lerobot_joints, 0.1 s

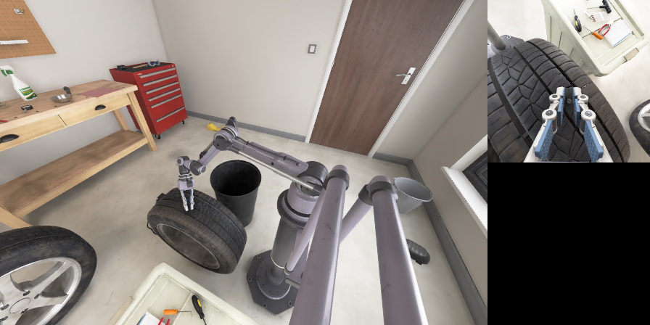R joints 4 81 140 30 112 35, 509 76 678, -34 49 -80, 59 78 23, 13. Camera 37 403 1396, 33 -69 -64, -90 -43 0
{"j1.pos": 3.9, "j2.pos": 80.9, "j3.pos": 140.4, "j4.pos": 30.3, "j5.pos": 112.0, "j6.pos": 35.0, "grip.pos": 12}

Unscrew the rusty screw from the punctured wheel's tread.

{"j1.pos": 5.7, "j2.pos": 81.0, "j3.pos": 142.7, "j4.pos": 35.0, "j5.pos": 110.4, "j6.pos": 41.5, "grip.pos": 12}
